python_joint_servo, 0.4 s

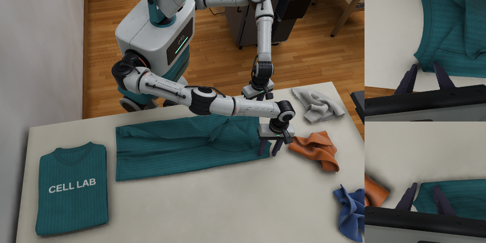R joints 97 -1 -123 37 -73 78 96, 649 -139 818, 12 -23 -97, -88 -48 0, 48. L joints 107 13 -120 85 -71 63 28, 504 37 817, 7 -6 -100, -59 -81 1, 48. Torso joints 277. Base. Camera 538 -649 1871, -24 39 -89, 87 50 -2
right.servo_j([1.689, -0.013, -2.154, 0.639, -1.281, 1.361, 1.676])
right.gripper.move(0.048)
left.servo_j([1.875, 0.222, -2.089, 1.479, -1.243, 1.095, 0.492])
left.gripper.move(0.048)
torso.move(0.277)
base.move(0.000, 0.000, 0.000)

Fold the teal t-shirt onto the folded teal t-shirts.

right.servo_j([1.688, -0.003, -2.157, 0.659, -1.285, 1.349, 1.688])
right.gripper.move(0.043)
left.servo_j([1.872, 0.218, -2.093, 1.482, -1.253, 1.086, 0.502])
left.gripper.move(0.043)
